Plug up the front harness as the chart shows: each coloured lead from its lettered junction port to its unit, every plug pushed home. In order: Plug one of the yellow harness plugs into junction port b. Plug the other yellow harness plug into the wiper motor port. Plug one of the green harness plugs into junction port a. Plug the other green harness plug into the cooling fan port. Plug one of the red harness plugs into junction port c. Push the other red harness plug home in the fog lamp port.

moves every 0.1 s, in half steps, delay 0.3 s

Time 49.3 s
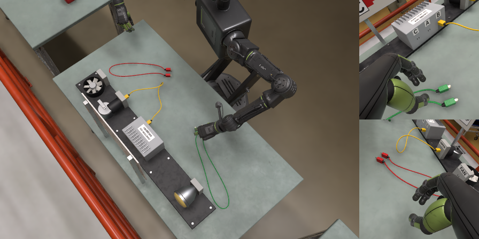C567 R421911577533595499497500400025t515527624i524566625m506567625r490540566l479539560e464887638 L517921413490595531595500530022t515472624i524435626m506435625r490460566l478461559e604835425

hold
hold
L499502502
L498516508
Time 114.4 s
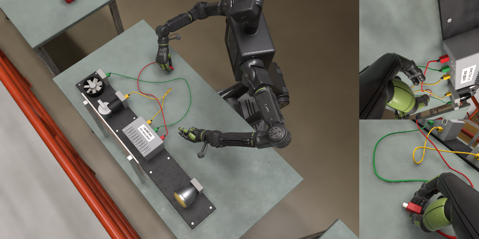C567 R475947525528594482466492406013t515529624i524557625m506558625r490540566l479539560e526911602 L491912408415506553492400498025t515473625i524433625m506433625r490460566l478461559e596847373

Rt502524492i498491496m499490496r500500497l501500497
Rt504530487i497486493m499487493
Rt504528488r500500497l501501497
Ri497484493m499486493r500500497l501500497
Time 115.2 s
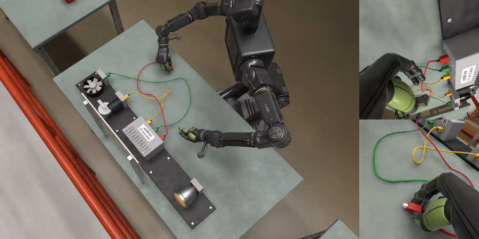C567 R475947525528594482466492406008t515533624i525555625m506557624r490540561l479539555e526911602 L491912408415506553492400498025t515473625i524433625m506433625r490460566l478461559e596847373

Rt501508498i498497499m500497499r500500501
Rt500499500i500501500m500501500l501500501
Rt500497500i501503500m500503500
Rt500496500i501505500m500505500
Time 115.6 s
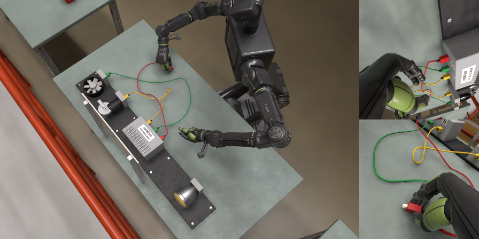C567 R475947525528594482466492406008t515532624i525555625m505557624r491540559l479539553e526911602 L491912408415506553492400498025t515473625i524433625m506433625r490460566l478461559e596847373

Rt500495500i500510500m500507500r500500502l500500502
Rt500497500i499508500r499501504
Rt501500500m501503500
Ri499501500r500501503l500500502
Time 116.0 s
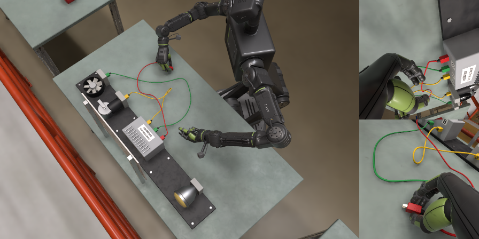C567 R475947525528594482466492406016t515529624i526559625m505561625r491540561l480539555e526911602 L491912408415506553492400498025t515473625i524433625m506433625r490460566l478461559e596847373

R502500501t500501500i499500500r500500502
R502502501t500505500i499496500m500496500r500500502l500500503
hold
Ri500496500m500496500
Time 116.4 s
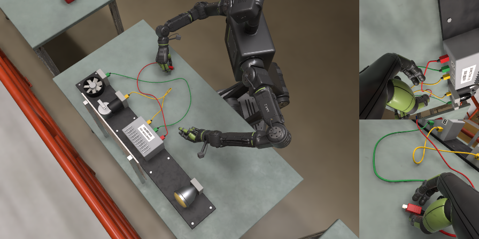C567 R475947525528594482466492406023t515527624i524566625m506565625r490541565l479539557e526911602 L491912408415506553492400498025t515473625i524433625m506433625r490460566l478461559e596847373

Rt500504500i500496500m500496500
Ri500496500m500496500
Rt500501500i500496500m500498500
Rt500498500i500495500m500501500
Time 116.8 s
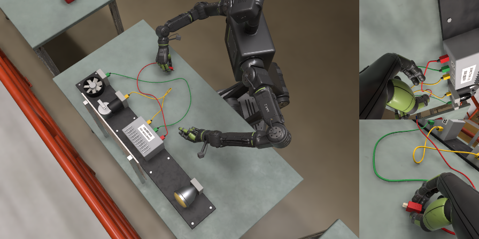C567 R475947525528594482466492406015t515532624i524561625m506561625r490540566l479539560e526911602 L491912408415506553492400498025t515473625i524433625m506433625r490460566l478461559e596847373

Rt500506498i499498499m500497499
Rt502519494i498494498m499492497r500500497l500500498
Rt503530488i498490495m499487494
Rt503530487i498487494m499487493r500500497l501500497
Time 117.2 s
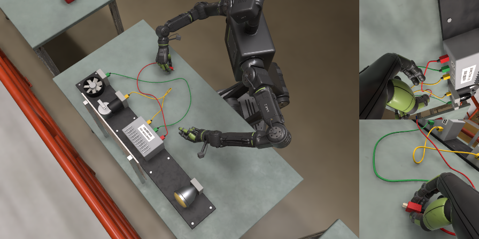C567 R475947525528594482466492406013t515531625i524557626m506560625r490540566l479539560e526911602 L491912408415506553492400498025t515473625i524433625m506433625r490460566l478461559e596847373

Ri498485494m499486493r500500497l501501497
Rt503528488r500500497
Rr500500497l500500498
Rr500500497l500500498
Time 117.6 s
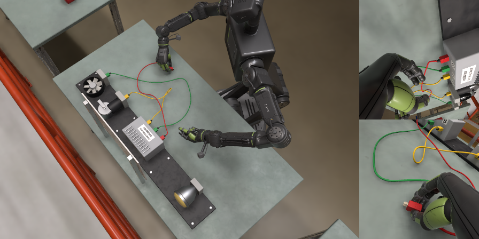C567 R475947525528594482466492406008t516535624i524558625m506559625r490540563l479539557e526911602 L491912408415506553492400498025t515473625i524433625m506433625r490460566l478461559e596847373

R501496503
R501486503r500501497l500501498
R502472501
R502452501
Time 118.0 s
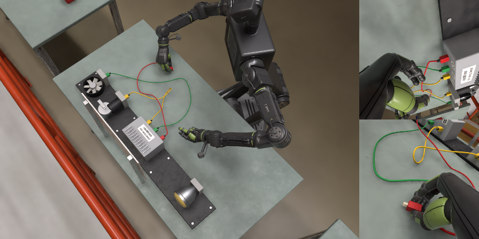C567 R475947525528594482466492406008t515535624i525557625m505559625r490540560l479540554e526911602 L491912408415506553492400498025t515473625i524433625m506433625r490460566l478461559e596847373

R501434503i496486494r500501498l500501498
R501426503498500499500
R504432502
R504450502r499501499
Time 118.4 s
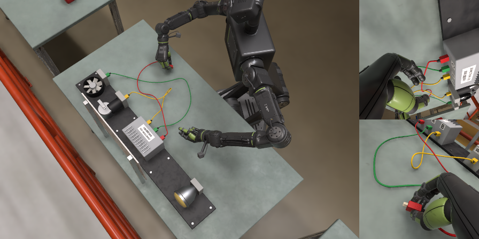C567 R475939525528594482466492406008t515535624i525557625m505558625r490541557l478541552e525910603 L491912408415506553492400498025t515473625i524433625m506433625r490460566l478461559e596847373

R501470503
R502486501500500500500
R502494501
hold
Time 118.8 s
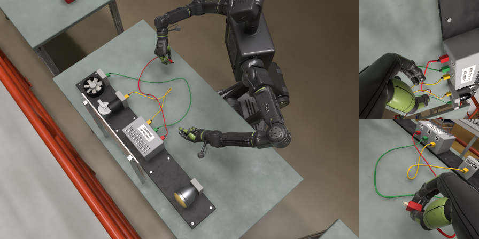C567 R475927525528594481466492406008t515535624i523558625m505558625r490542556l478542551e522906604 L491912408415506553492400498025t515473625i524433625m506433625r490460566l478461559e596847373

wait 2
Rt502528488r500501500 B499502503
B498506514
B496513528
R504496497 B494520541
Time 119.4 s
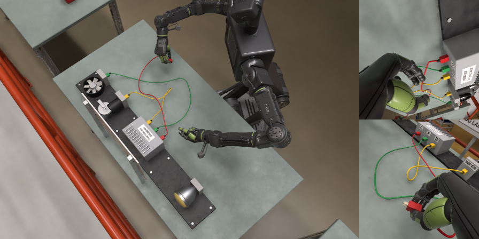C567 R475926525528594482466492406008t515535624i523558625m505558625r490543555l478542551e521905605 L491912408415506553492400498025t515473625i524433625m506433625r490460566l478461559e596847373

B493526553
B491530562
B490532568
B489533571
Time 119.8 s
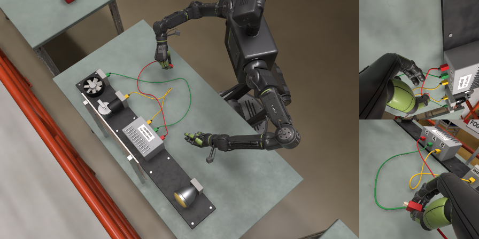C567 R476926512529594483474491404008t515535624i523558625m505558625r490543556l478542551e516905595 L501912398411506546492400498025t515473625i524433625m506433625r490460566l478461559e609847370

B489533572
B489532568
B491529562
B492525553
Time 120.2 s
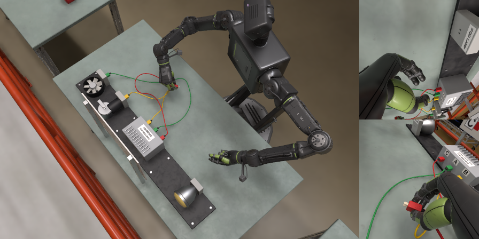C567 R484926477532594490494492401008t515535624i523558625m505558625r490543556l478542551e506905566 L533912369404506527493400496025t515473625i524433625m506433625r490460566l478461559e643846365

B494520541
Rt501528488m501487494 B496513527
B499506514
hold
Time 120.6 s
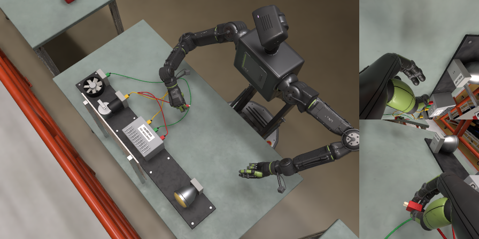C567 R499926446533594497513492401008t515535624i523558625m505558625r490543556l478542551e503905539 L567912350401506508494400494025t515473625i524433625m506433625r490460566l478461559e675847367

hold
hold
hold
hold
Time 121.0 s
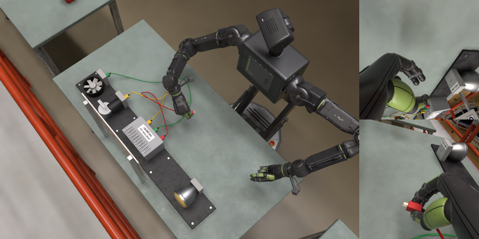C567 R503926439533594498518492402008t515535624i523557625m507559625r490543556l478542551e503905531 L576912347400506503494400494025t515473625i524433625m506433625r490460566l478461559e684847369

hold
hold
hold
hold
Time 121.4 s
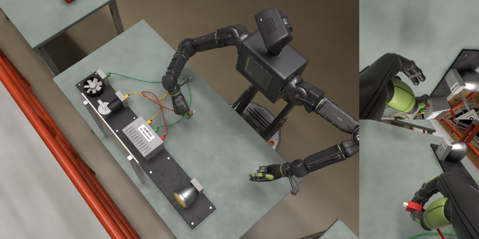C567 R503926439533594498518492402008t514535624i523557625m507559625r490543556l478542551e503905531 L576912347400506503494400494025t515473625i524433625m506433625r490460566l478461559e684847369

R503498488504510491500
R507500472509520480500
R511502459514530471500
R511502448517538464500
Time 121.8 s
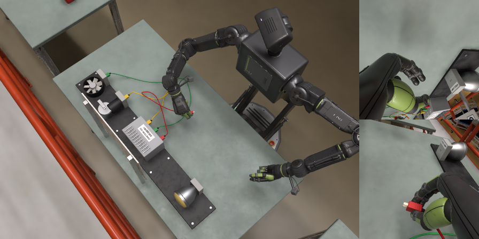C567 R503926439533594498518492402008t514535624i523557625m507559625r490543556l478542551e503905531 L576912347400506503494400494025t515473625i524433625m506433625r490460566l478461559e684847369

R513502444516540461500
R515504445517540459500
R514504447519540460500
R514504447519540460500t503528488m498486493
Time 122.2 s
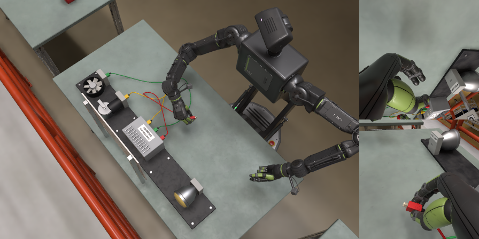C567 R506926430552585498496501400008t514535624i523557625m507559625r490543556l478542551e503908523 L576912347400506503494400494025t515473625i524433625m506433625r490460566l478461559e684847369

R514504447518542462500
R516504448518542462500
R516504448517540459500
R516504448517540459500
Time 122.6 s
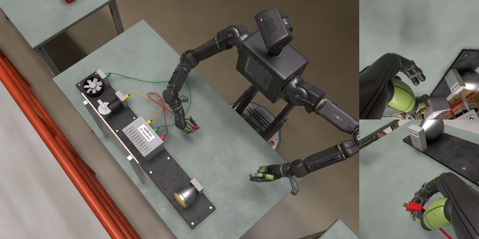C567 R510927417574566490469521407008t514535624i523557625m507559625r490543556l478542551e505911514 L576912347400506503494400494025t515473625i524433625m506433625r490460566l478461559e684847369

R518504449519542460500
R518504449519542460500
R519504449519540460500
R519504449519540460500
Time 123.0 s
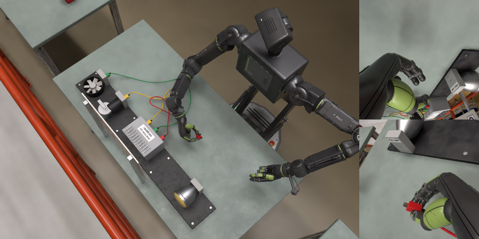C567 R514928404585544473453546425008t514535624i523557625m506559625r490543556l478542551e509914506 L576912347400506503494400494025t515473625i524433625m506433625r490460566l478461559e684847369

R520504448519542460500
R520502448519542460500e520506467
R522502448519542460500e501492474
R519502449519540460500e498490472
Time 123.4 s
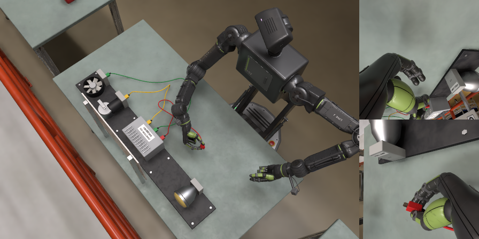C567 R518928391584524451450571449008t514535624i523557625m506559625r490543556l478542551e514917499 L576912347400506503494400494025t515473625i524433625m506433625r490460566l478461559e684847369

R519502449519540460500e516498461
R521504446519542460500e531504453
R518510442519542460500
R511518439519540460500
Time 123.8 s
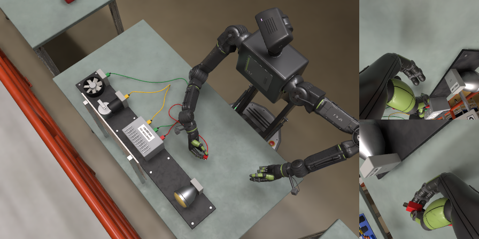C567 R522928378570509429463590475008t514535624i523557625m506559625r490543556l478542551e516917492 L576912347400506503494400494025t515473625i524433625m506433625r490460566l478461559e684847369

R500524443516534466500e526488444
R494530451512526475500e506478454
R489528468507516486500e491476472
R485518484e485478484
